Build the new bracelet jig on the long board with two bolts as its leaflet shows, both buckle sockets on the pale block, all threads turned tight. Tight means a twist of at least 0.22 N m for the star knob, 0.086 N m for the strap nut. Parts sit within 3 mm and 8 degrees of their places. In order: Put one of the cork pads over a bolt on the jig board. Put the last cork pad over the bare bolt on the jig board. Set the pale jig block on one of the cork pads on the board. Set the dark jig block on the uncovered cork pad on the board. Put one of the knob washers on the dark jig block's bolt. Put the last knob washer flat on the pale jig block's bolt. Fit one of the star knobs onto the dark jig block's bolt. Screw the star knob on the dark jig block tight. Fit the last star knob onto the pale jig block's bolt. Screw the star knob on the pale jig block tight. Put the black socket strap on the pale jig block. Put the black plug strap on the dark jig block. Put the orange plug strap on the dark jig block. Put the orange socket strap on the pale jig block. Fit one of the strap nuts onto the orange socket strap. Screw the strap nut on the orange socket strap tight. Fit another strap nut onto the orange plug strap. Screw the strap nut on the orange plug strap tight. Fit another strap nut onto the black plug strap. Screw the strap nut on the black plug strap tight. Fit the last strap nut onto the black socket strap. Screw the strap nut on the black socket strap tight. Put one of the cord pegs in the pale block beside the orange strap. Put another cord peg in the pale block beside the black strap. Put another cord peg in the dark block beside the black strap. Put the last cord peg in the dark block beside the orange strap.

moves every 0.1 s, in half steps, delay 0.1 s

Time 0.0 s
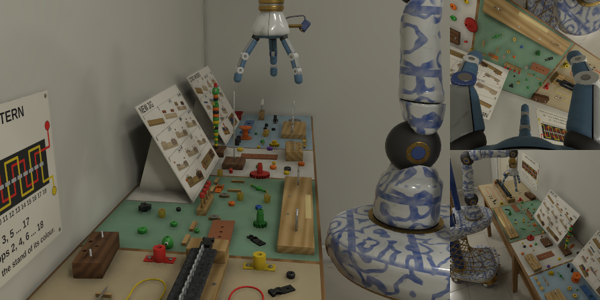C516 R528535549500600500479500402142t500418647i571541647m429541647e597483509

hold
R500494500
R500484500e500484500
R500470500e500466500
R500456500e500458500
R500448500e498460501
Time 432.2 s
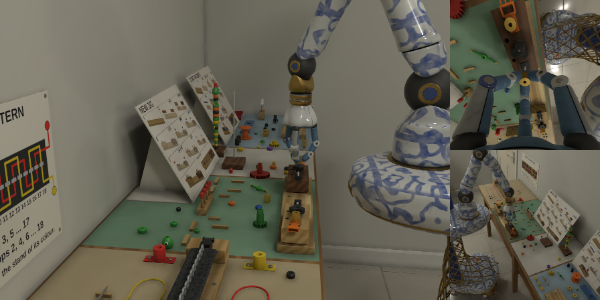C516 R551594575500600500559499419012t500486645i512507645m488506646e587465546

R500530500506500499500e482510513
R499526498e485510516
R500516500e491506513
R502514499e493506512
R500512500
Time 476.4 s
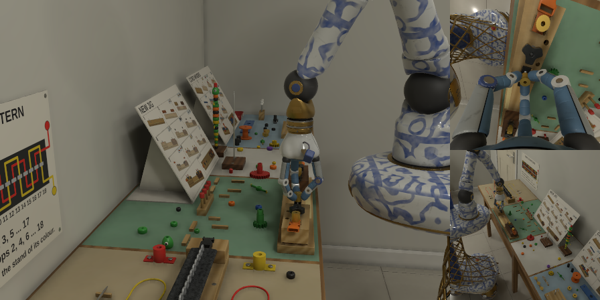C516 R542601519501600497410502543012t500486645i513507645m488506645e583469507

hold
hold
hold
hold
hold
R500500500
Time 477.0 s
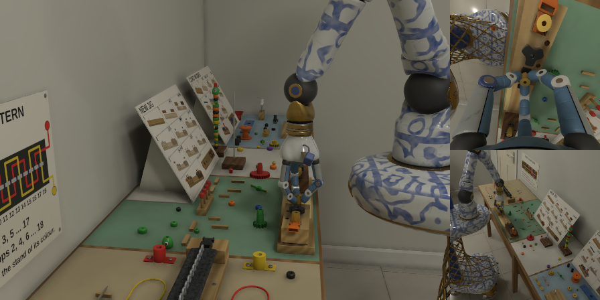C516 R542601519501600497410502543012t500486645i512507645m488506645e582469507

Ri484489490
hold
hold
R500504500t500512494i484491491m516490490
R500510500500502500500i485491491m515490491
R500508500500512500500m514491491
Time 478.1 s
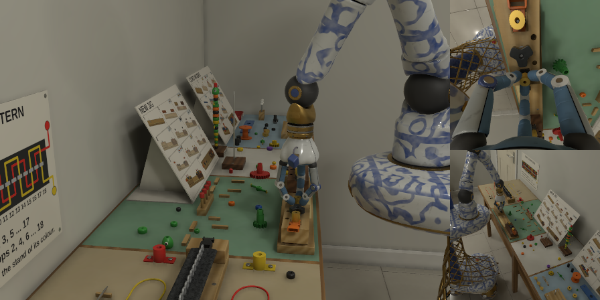C516 R542603519499600497446502584012t500485646i513506645m488506645e582471502

R500502500501604502500
R500502500501602502500
R500502500500604500500e511520453
R500502500500606500500i487493493
R500502500501604502500
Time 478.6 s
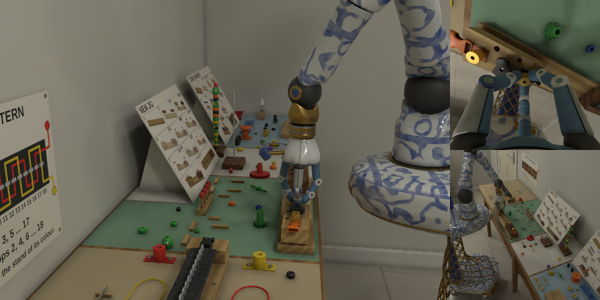C516 R542603519497600499541502591012t500485646i513506645m488505645e585475492

R500502500500604500500
R500502500500604500500
R500502500502596499500e510532451
R499502503502560499500
R499502503501520502500
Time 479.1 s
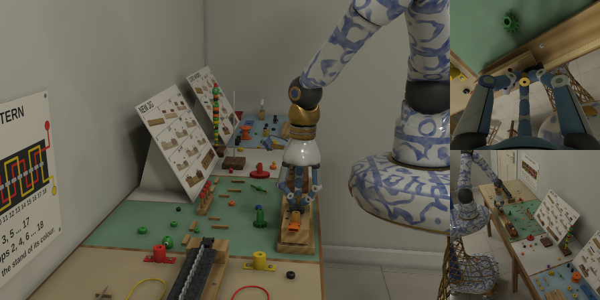C516 R542603518498600502595501531012t500485646i513506645m488505645e587482481

hold
hold
R499498503502498499500t500509496i491495495m510494495
R499492503499494498500t500503499i497498499m503498499
R499486503499484498500t500499500i501500500m500500499
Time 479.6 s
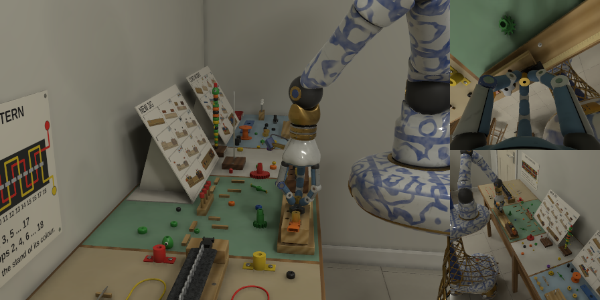C516 R542602518498600502595502531013t500485646i512507646m487505646e588481481

R499478503499470498500t500499500i501500500m499501500
R500484500501448497500t500498500i502501500m500501499
R500494500501426497500t500498499m499501499
R498500501498408496500i502501500e490480534
R498500501498394496500t500499500i502501500m498501500
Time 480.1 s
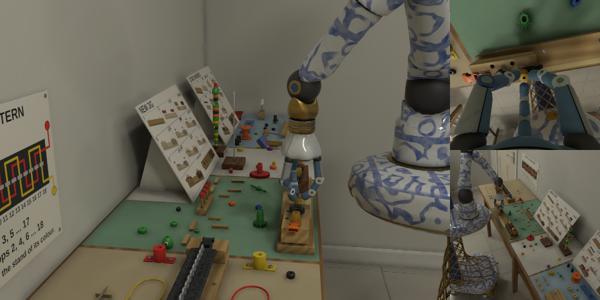C516 R542599519499600500562500579018t500482646i514507646m485507645e588476488

R500500500499390498500t500499501i502502501m498502501
R500498500500386500500m498502501
R500498500500388500500m499502501
R500500500499388498500i501501500
R500500500499388498500e492488535
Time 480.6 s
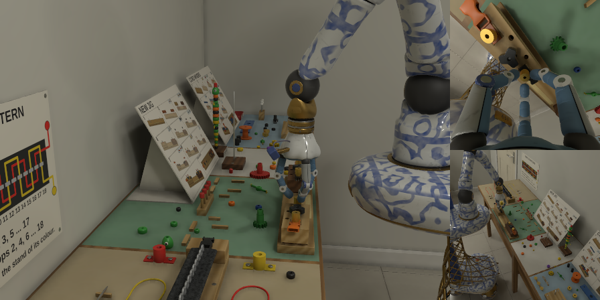C516 R542599519500600500460500592022t500481647i516509647m483509646e586470501

R500500500500386500500
R500498500500388500500
R500498500499388498500
R500500500499388498500t500499500
R500500500500386500500
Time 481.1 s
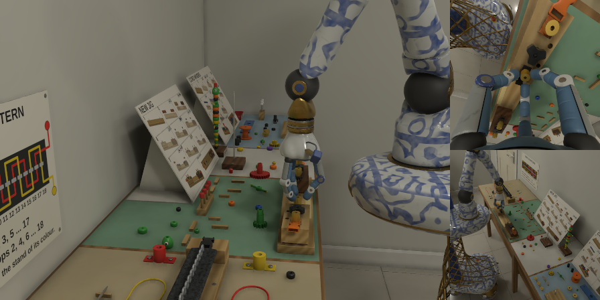C516 R542599519500600500400500506023t500480647i517510646m483509646e584467511

R500500500500388500500e496494524
R502500499499388498500
R500500500499386498500
R498498501500388500500
R500498500500386500500
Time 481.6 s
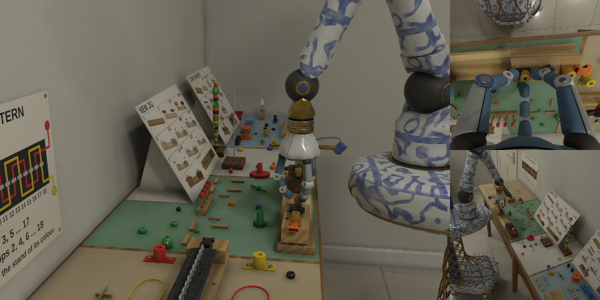C516 R542599519500600500449500414024t500480647i517510646m483509646e583466518

R502500499500388500500
R500500500500388500500e496500520
R500500500500388500500
R500506500500388500500
R500510500499396498500
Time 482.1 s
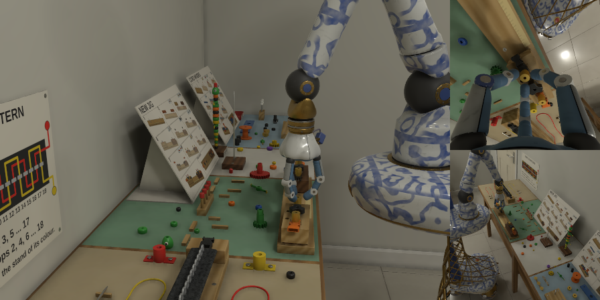C516 R542600519500600500553501415024t500480647i517510646m483509646e581466525

R500506500499436498500
R500502500500480500500
R502500499
hold
Rt500503500i498499500m502499500
R500500500500502500500t500505500i496498500m504498500
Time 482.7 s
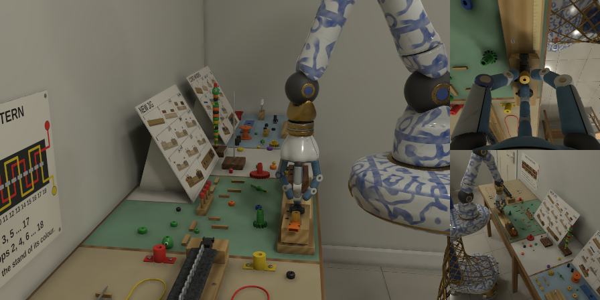C516 R542601519500600500575500433023t500480647i517510646m483509646e580467527

R500500500500506500500t500505500
R500500500500514500500t500501500i499500500m501500500
R500500500500526500500t500505498i495497498m505497498
R500500500500550500500t500509495i490494494m511494494
R501500502500574500500t500512494i486492492m514492492
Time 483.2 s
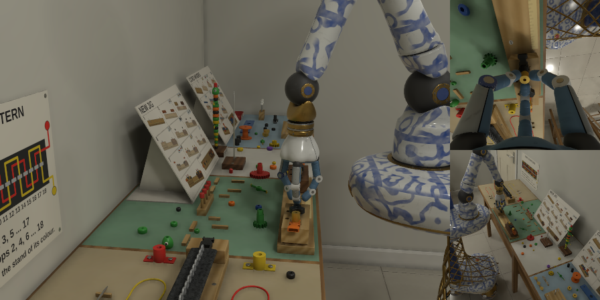C516 R542601519500600500562500422015t500484647i513508646m487508646e580467525

R501500502500594500500t500512494i485492491m514491491e507500472
R500498500500608500500i486492492
R500498500500612500500
R501498502500612500500
R501498502500612500500
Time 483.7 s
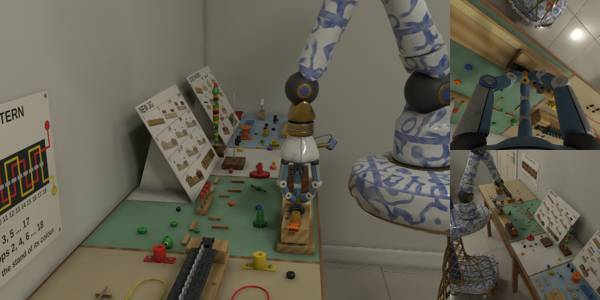C516 R542601519500600500471500404012t500486646i512507645m488507645e581467518

R500498500500612500500
R500498500502614499500
R501498502502612499500e505504464
R501498502500612500500
R501498502501612502500
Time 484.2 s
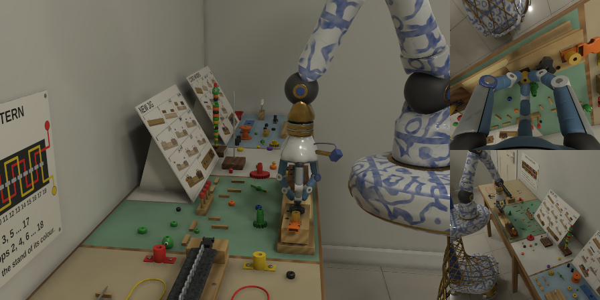C516 R542601519500600500402500482012t500486646i512507645m488507645e582468510

R501498502501612502500
R502498499500612500500e509510463
R501498502500614500500
R501498502500614500500
R501498502501612502500
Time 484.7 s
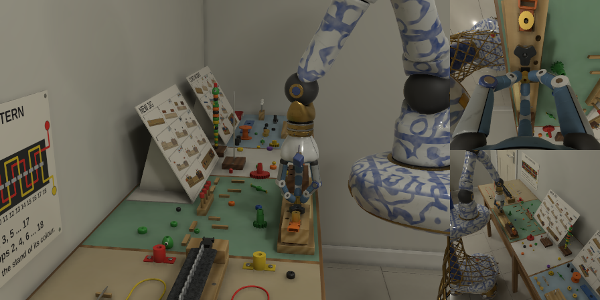C516 R542601519500600500439500579012t500486646i512507646m488507645e584471500

R500500500501614502500e510518455
R500500500500612500500
R501498502500612500500
R501498502500614500500
R501498502502614499500e509530449
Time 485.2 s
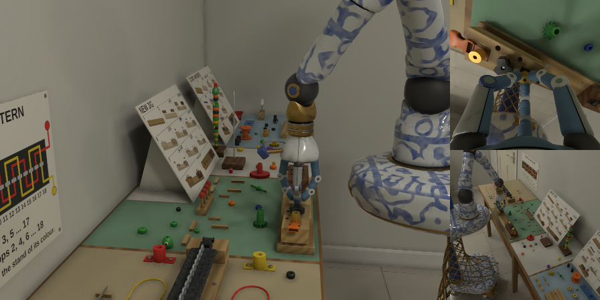C516 R542601519500600500542500591012t500485646i512507645m488507645e586476489

R501500502503614501500
R500500500501606502500
R501498502500564500500
R499498503500522500500
hold
